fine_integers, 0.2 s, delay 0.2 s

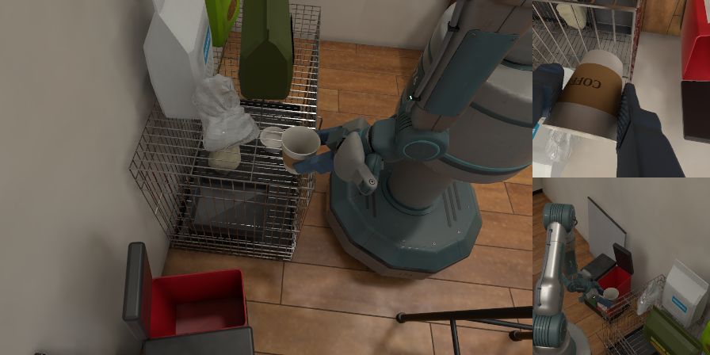R 413 231 612, 65 -15 -74, 22 97 0, 61. Camera 467 626 1190, 2 -53 -85, -99 -11 4
41327,23144,61192,2723,23956,-998,6125

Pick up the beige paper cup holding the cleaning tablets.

42542,24437,61188,2562,23616,-1043,5961
